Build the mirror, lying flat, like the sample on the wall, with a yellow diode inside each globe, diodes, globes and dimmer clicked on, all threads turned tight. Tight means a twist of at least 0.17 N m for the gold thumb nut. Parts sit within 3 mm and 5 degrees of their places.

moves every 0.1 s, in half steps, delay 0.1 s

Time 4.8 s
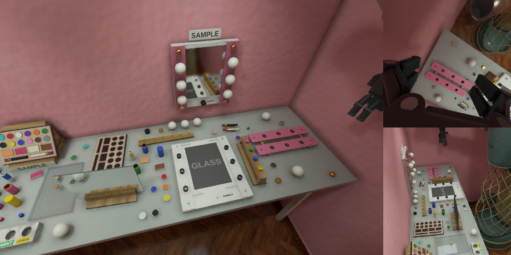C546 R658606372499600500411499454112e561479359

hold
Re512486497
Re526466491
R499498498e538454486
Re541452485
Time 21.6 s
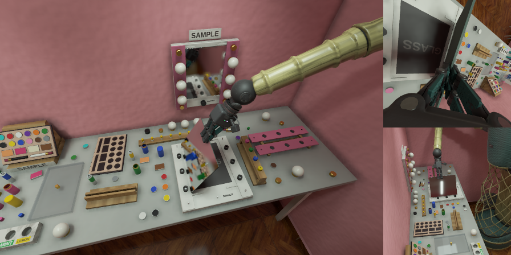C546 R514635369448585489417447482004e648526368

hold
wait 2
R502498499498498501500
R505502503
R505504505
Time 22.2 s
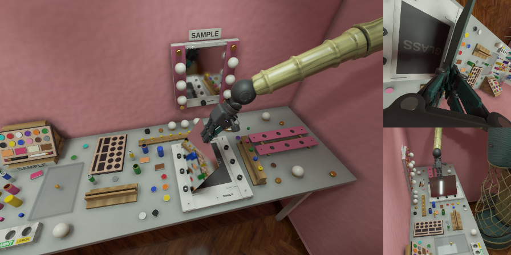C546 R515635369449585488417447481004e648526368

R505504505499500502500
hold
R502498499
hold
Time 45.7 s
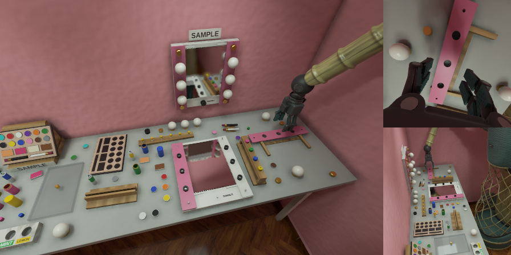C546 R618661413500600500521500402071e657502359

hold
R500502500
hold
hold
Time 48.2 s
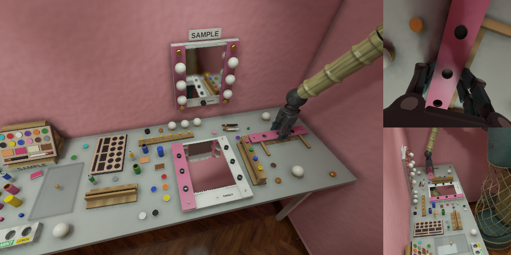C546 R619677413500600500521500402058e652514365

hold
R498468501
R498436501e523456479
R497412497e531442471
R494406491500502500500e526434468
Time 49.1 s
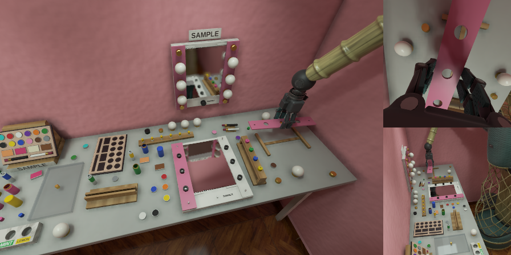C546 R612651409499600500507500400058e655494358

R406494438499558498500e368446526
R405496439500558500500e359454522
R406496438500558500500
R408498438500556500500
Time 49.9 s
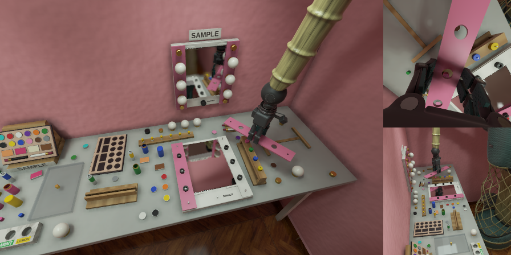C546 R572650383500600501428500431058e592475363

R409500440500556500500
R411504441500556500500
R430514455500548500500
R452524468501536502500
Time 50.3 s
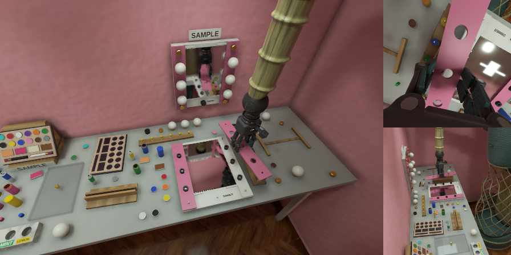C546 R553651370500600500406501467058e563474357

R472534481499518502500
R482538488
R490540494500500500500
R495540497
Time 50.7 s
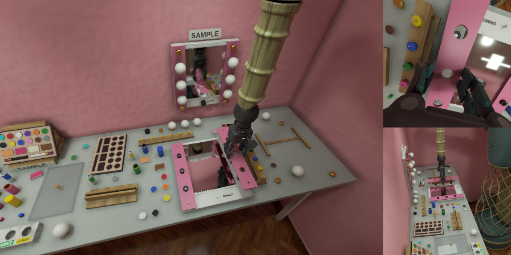C546 R547659366500600500402500478058e553480356

R497536497
R499528498
R502520499
R501512502
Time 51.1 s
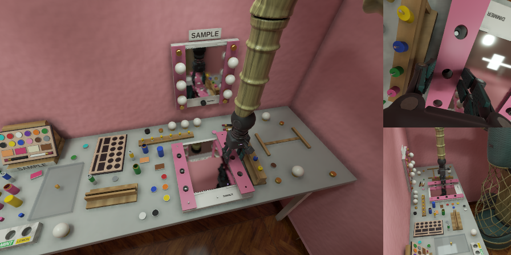C546 R546666366500600500402500478058e549488358

R500506500
R499502498
hold
hold
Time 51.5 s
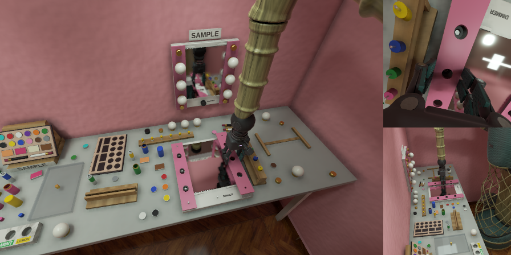C546 R546668366500600500402500478058e548490359

hold
R504508499
R508516498
R506518498
R502516499
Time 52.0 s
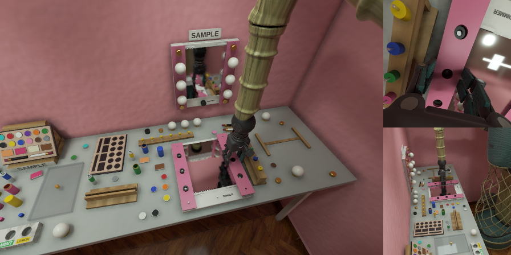C546 R547670366500600500402500478058e548492359

R500518500
R499516498
R500510500
hold
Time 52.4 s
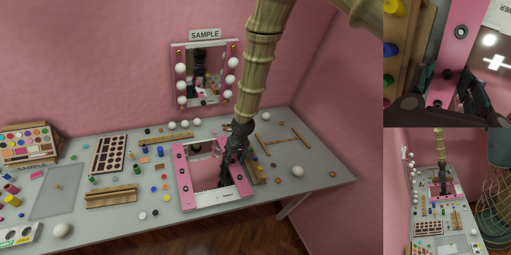C546 R547674365500600500402500478058e548496361

hold
R500502500500498500510
hold
hold
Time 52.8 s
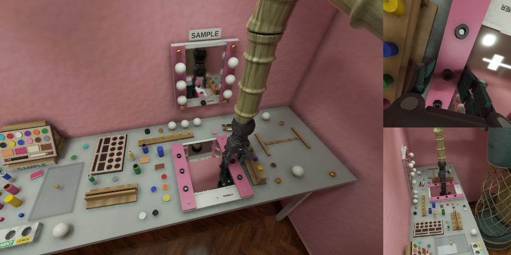C546 R547674366499600500403499478068e548496361

hold
R499498498
hold
hold
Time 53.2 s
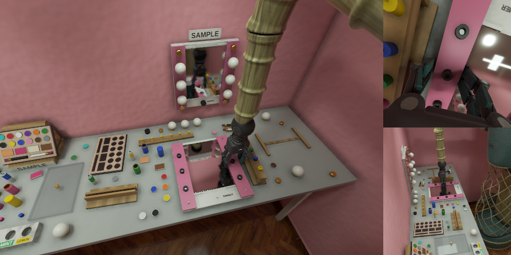C546 R547674366500600500403500478068e548496361

hold
R500468500
R502434499500500500470
R520416497500498500500
R543422492500494500500
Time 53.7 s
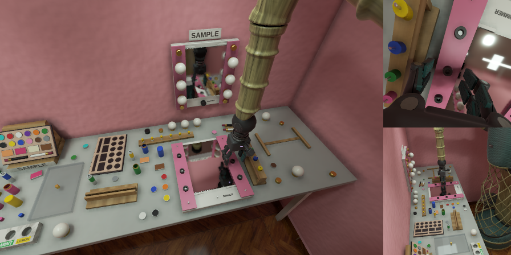C546 R548667366500600500403500478066e550489359

R574446490500488500500
R599476490500482500500
R613494488500480500500
R615498487499480498500
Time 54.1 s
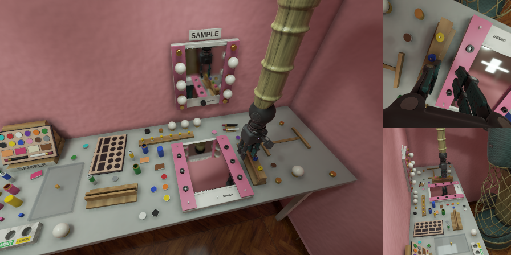C546 R562655364499600501405499469038e562477358

R612498486499480498500
R612500486499480498500e569504516
R612500486499480498500e568506515
R613500488500480500500e570506512
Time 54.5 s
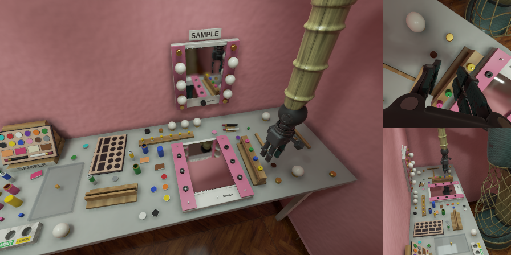C546 R587655361499600500411500455038e579478362

R613500488500480500500
R614500485499480498500
R614498485499480498500
R612500486499480498500
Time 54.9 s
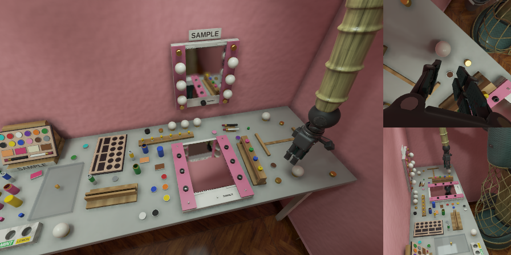C546 R612655358499600500419499442038e596479365

R612500486499480498500
R613500488499480498500
R613500488500480500500e590504488
R608502487502480499500e585506485
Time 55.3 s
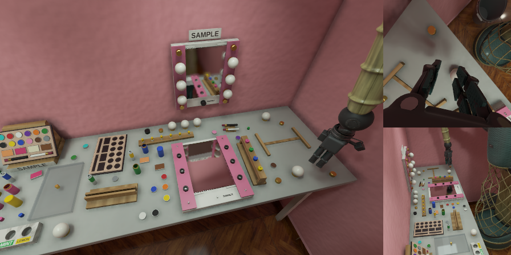C546 R637655355499600500429499430038e618479363

R592512487501482498500e570518491
R572526491499486498500e543532505
R546536496499492498500e510546520
R525542499e496550524
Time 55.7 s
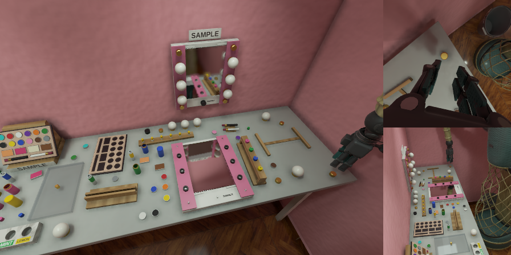C546 R657659353499600500438499421038e635483361

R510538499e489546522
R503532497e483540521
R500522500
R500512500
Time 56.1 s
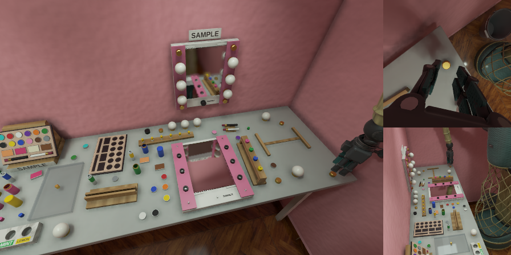C546 R661667353499600500439500420038e634493365

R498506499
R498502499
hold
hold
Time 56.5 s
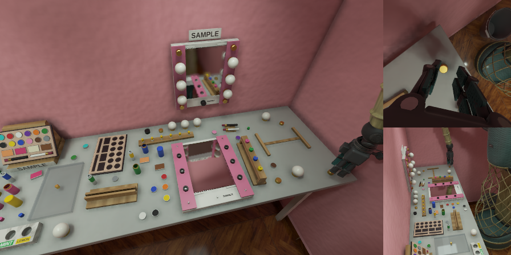C546 R661669353500600500439500421038e633495367

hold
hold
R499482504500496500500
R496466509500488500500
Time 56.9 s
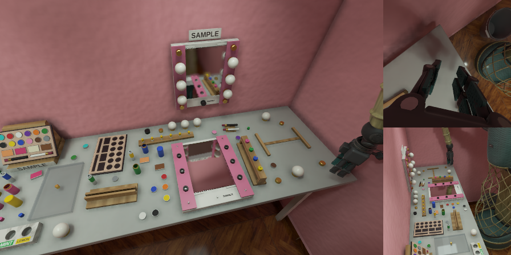C546 R661669353500600500439500421038e633495367

R495470512500468500500
R495484512500450500500
R494494516500440500500
R495498518500438500500
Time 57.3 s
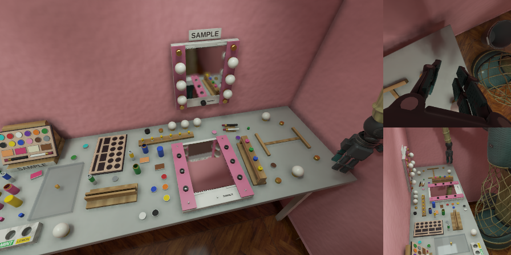C546 R660664355500600500459500409038e629490366

R495502518500438500500
R496502516500440500500e454518515
R495504512500450500500e465516509
R496506509500462500500e475516509
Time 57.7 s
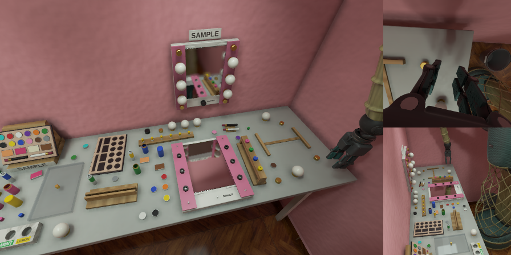C546 R659664359499600500504500400038e618494370

R498514507499478498500e488518508
R499520504e498520507
R499518502e502520506
R499510502e501512504
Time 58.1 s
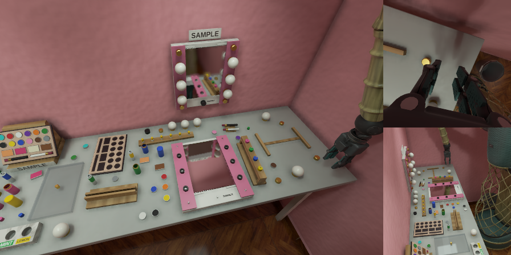C546 R659667360500600499522499403038e615498371

R498506501
hold
hold
hold
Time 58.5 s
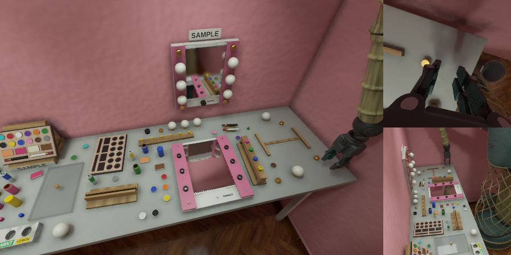C546 R658669361500600499522499402038e615500372

hold
R499474502
R497450505500498500500
R492448517500482500500
R487460528500466500500
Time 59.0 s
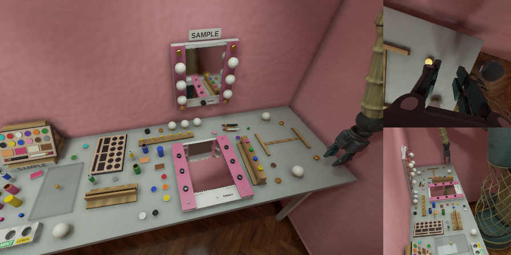C546 R658663362500600499524499403038e614495371

R485478544500452500500
R482496548500444500500
R484508542500450500500
R489514528500462500500e497516505
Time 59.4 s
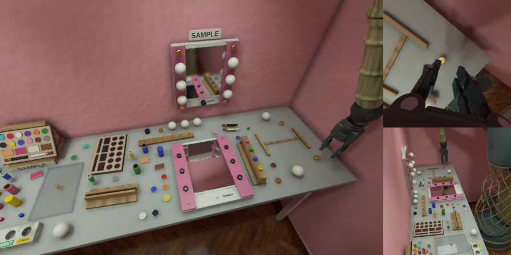C546 R655659371500600500557500418038e606491370

R493524519500478500500e508520506
R495532512e506528509
R498532507
R499526502
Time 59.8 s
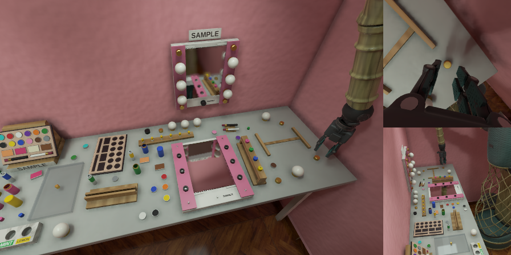C546 R654665375500600499568499427038e605496372

R499518498
R499512498
R498506501
R498502501
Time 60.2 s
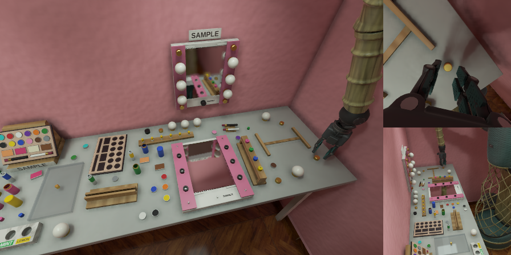C546 R654669375500600499568500426038e606500373

hold
hold
hold
R501518498
R503536497
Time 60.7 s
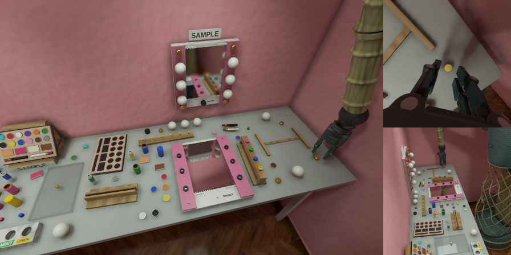C546 R654669375500600500568500426038e607501373

R503540497
R502534499
R500526500
R499520498
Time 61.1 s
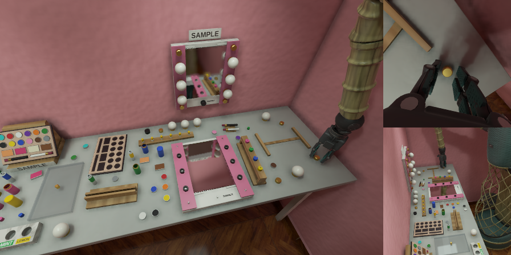C546 R654677375500600499568499426038e609508375

R499512498
R499504498
hold
R499498498500500500462
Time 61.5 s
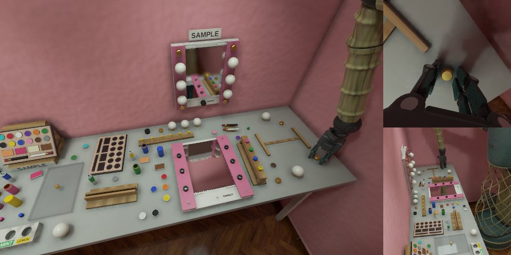C546 R654680375500600499568500426038e610510375

hold
hold
hold
hold
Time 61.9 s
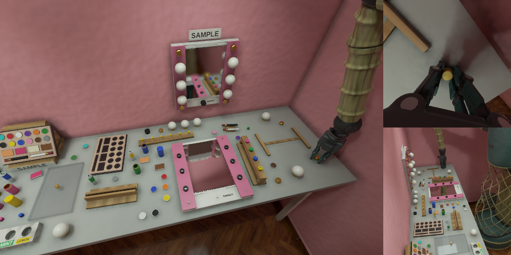C546 R654680375500600499568500427022e610510375

hold
R498470501e500470494
R498438501e492444488
R495414497e474428482
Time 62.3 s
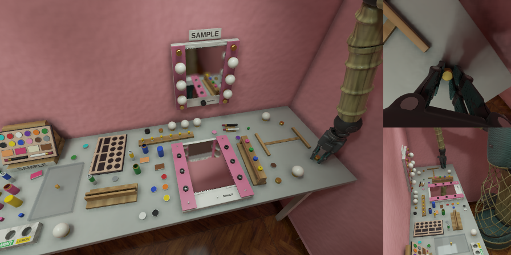C546 R654678375500600500568500426021e611508375

R490408494500498500500e461426479
R469416486500488500500
R446432475500474500500
R422460463498462501500
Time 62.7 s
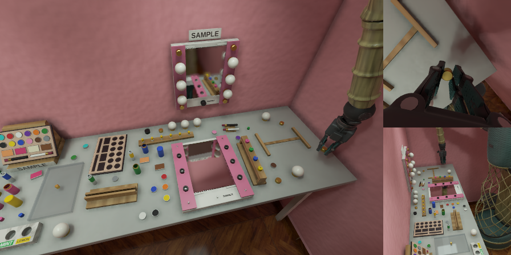C546 R652660374500600500571500429021e604491370

R405484457498454501500
R401498457499452498500
R401500455500454500500
R398500453498452501500
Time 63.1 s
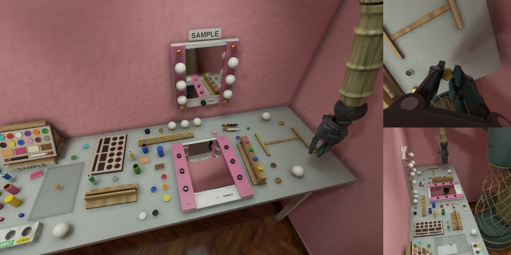C546 R633655366501600500589500455021e594483366

R399498455498452501500
R399500455500454500500
R401500457501454502500
R401500457499452502500e362520451
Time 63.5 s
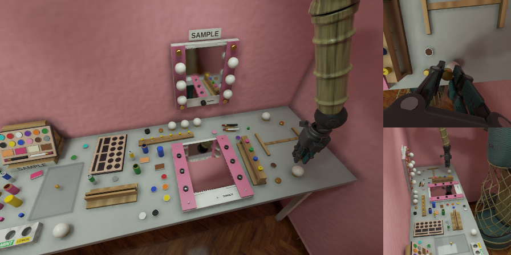C546 R611655356501600500599499488021e561488363

R401500457498452501500e370516440
R401500455500454500500e371516430
R401500455500454500500e394504431
R401500455500454500500e437482445
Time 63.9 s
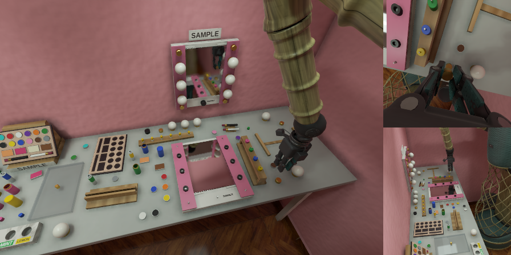C546 R590655346501600500597499524021e530492349

R403500456499454502500e466470458
R403500456499452502500e472468460
R406504459498454501500e473474462
R420514466498460501500e471496469
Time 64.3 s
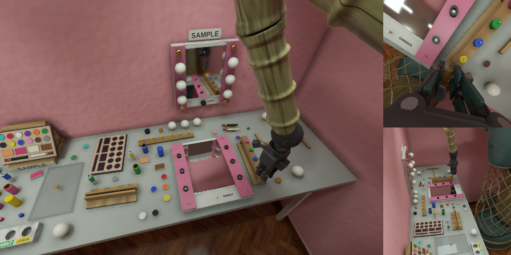C546 R568655337501600500583499556021e518488338

R443526474499468502500e464520475
R467534486501482502500e475532492
R481538493e493534512
R491534498
